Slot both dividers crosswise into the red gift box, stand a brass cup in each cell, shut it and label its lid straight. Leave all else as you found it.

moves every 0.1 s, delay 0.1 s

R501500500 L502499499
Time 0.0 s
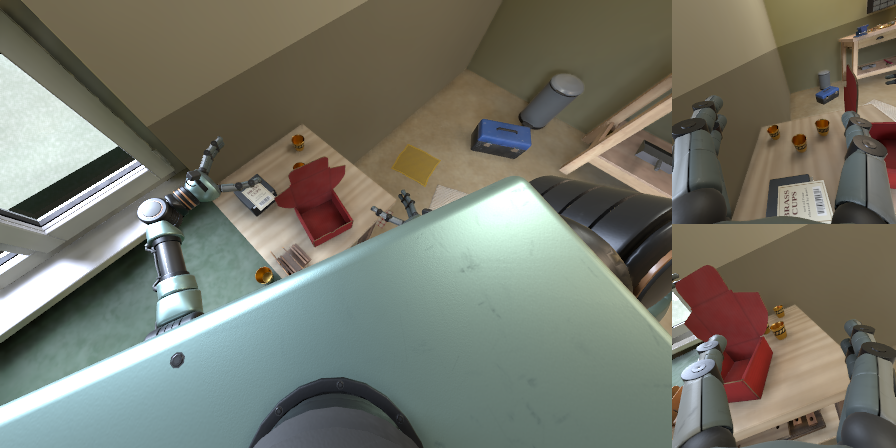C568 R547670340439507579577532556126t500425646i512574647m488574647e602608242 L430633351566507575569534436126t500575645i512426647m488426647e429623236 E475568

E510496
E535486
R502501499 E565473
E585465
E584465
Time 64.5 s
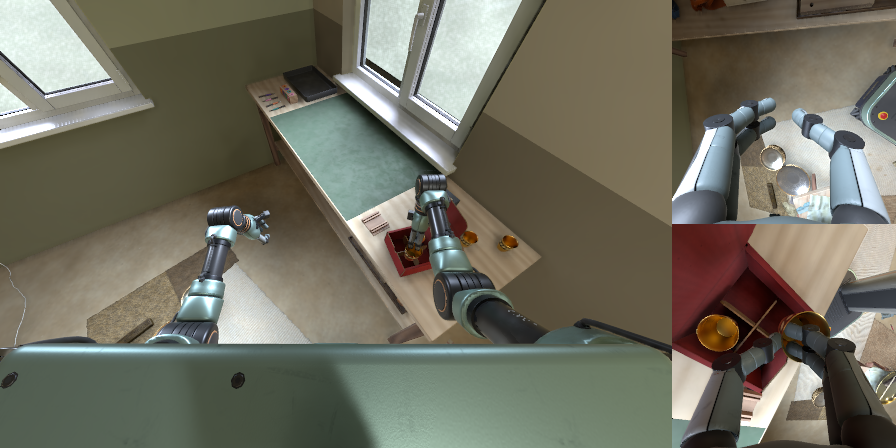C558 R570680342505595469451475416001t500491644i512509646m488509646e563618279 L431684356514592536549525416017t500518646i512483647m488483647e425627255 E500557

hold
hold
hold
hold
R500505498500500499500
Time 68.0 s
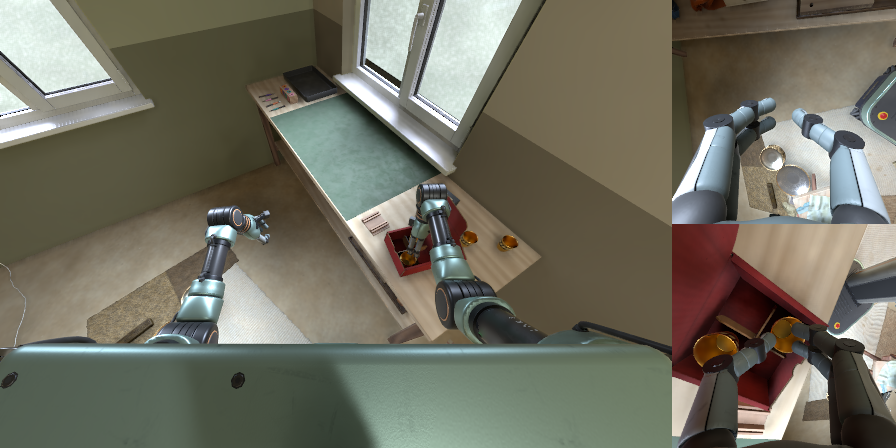C558 R572684337505596472436481426017t500482645i512516646m488517647e565621273 L431684356514592536549525416017t500518646i512483647m488483647e425627254 E500557

R514499467506533492500
R514499468506534492500
R514499468506534492500
R515499468506534493500
R517498469506534493500
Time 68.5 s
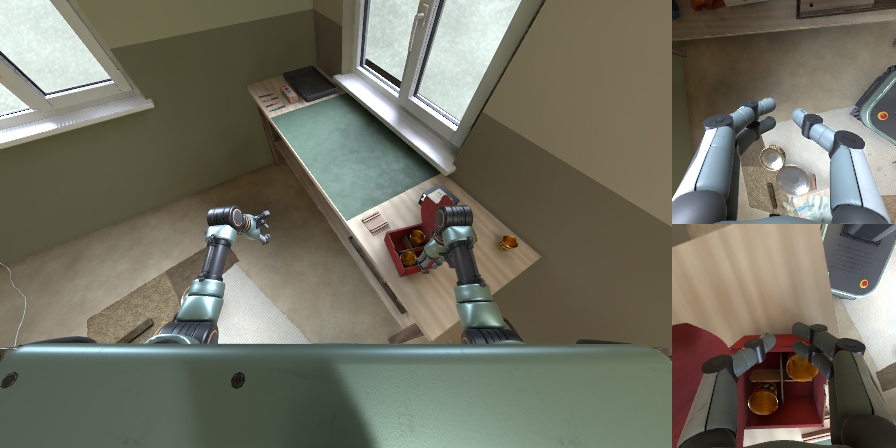C558 R581682318504598482401501484018t500482645i512517646m488517647e579627246 L431684357514592536549525416017t500518646i512483647m488483647e425627255 E500557

R521497472506534493500
R526497475507535494500
R531496478508535495500
R535494482508534496500
R536494486508534497500
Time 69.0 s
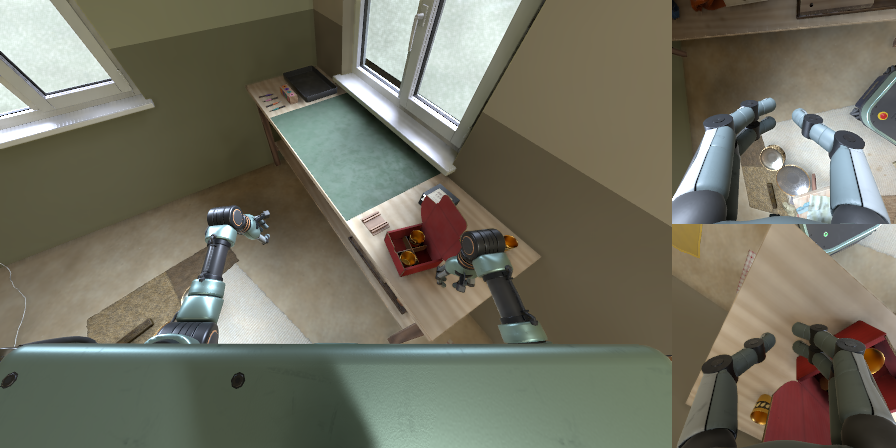C558 R594681306507599491409510541018t500482645i512517646m488517647e596621231 L431684357514592536549525416017t500518646i512483647m488483647e425627255 E500557

R535494492509535498500
R532495498509535499500
R527496505508535499500
R523497511508535500500
R521498516508535501500
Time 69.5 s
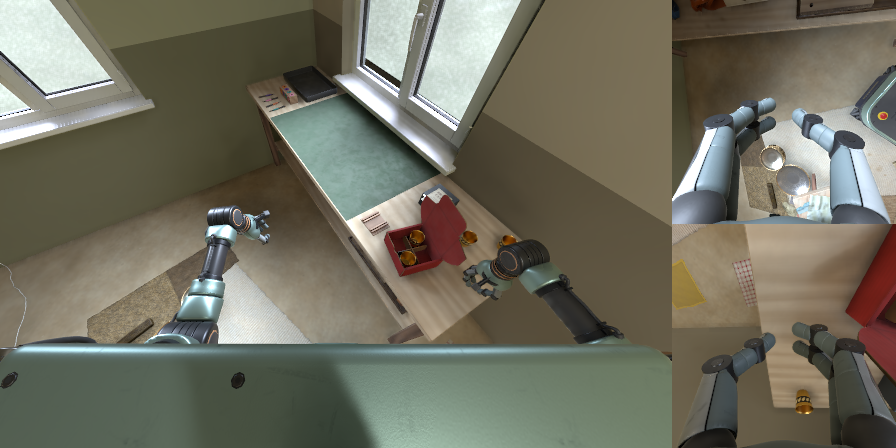C558 R613678305508600503459501591018t500482645i512517646m488517647e619601226 L431684357514592536549525416017t500518646i512483647m488483647e424627255 E500557

R518499520508534502500
R514501524508535502500
R511502527508534503500
R508503531509534504500
R506504533509534504500
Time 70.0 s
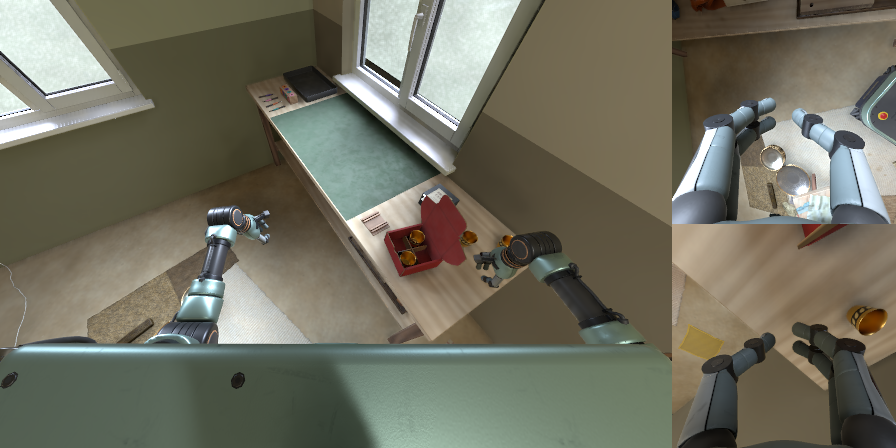C558 R621678317508599511516488598018t500482645i512517646m488517647e618604231 L431684357514592536549525416017t500518646i512483647m488483647e424627255 E500557

R504505534509534504500
R504506535508534505500
R504506535508533505500
R504505536509534505500
R503505536509534504500
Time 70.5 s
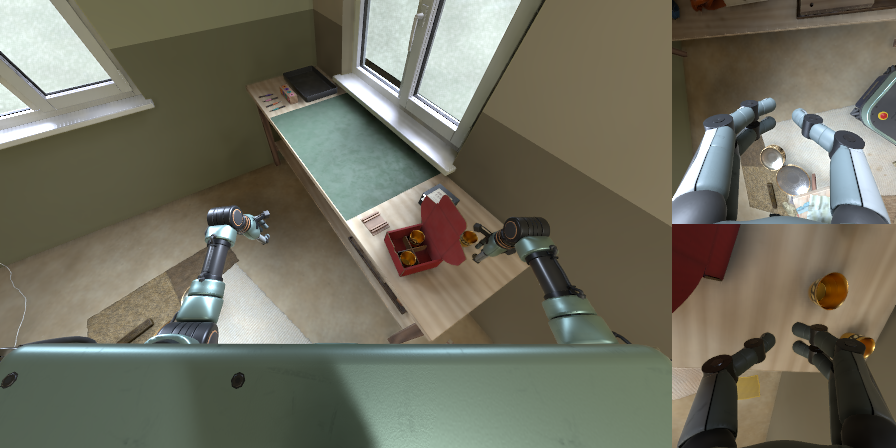C558 R625681337509597521573479566018t500482645i512517646m488517647e608613245 L431684357514592536549525416017t500518646i512483647m488483647e424627255 E500557

R503505535509534504500
R503506534509533504500
R503508531508530504500
R501512518505518503500
R500515506503508501500
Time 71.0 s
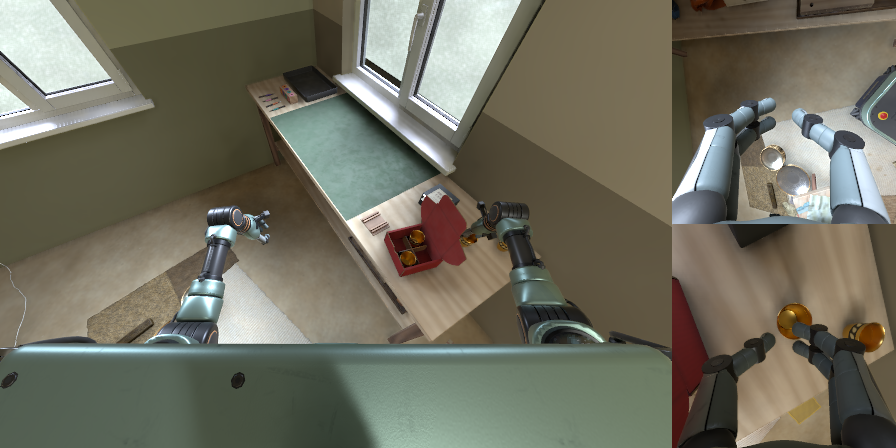C558 R627685357516595528598482507018t500482645i512517646m488517647e597615263 L431684357514592536549525416017t500518646i512483647m488483647e424627255 E500557

R499511499
R499503498
hold
hold
R499505499
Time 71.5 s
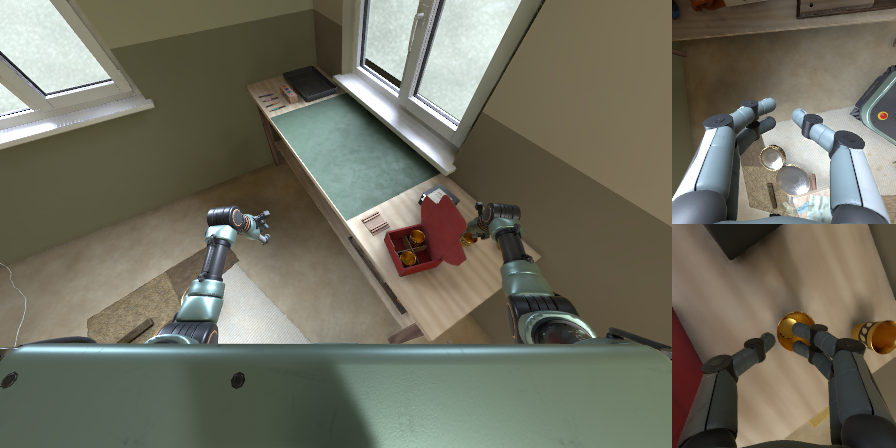C558 R627689359517594529598482500018t500482645i512517646m488517647e595615266 L431684357514592536549525416017t500518646i512483647m488483647e424627255 E500557

R498511500
R497517499
R497519498
R498516498
R499510498
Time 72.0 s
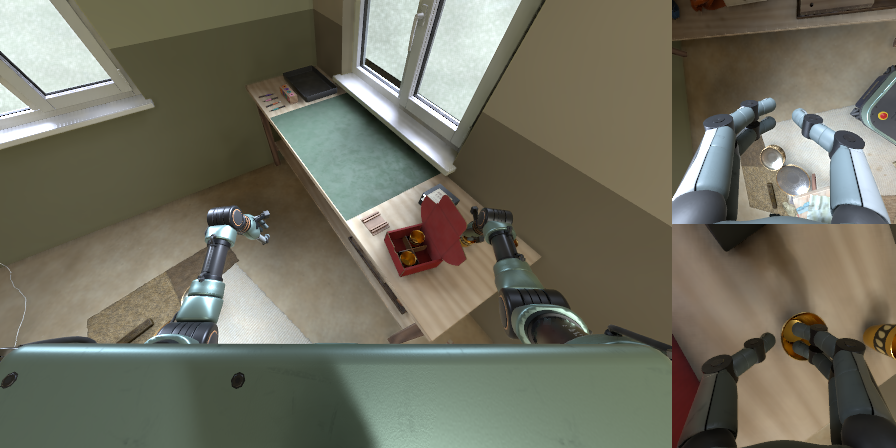C558 R627698359517594529598482500018t500482645i512517646m488517647e592614270 L431684357514592536549525416017t500518646i512483647m488483647e424627255 E500557

hold
hold
R498499497
Rt500504500i500496500m500495500
Rt500505500i500495500
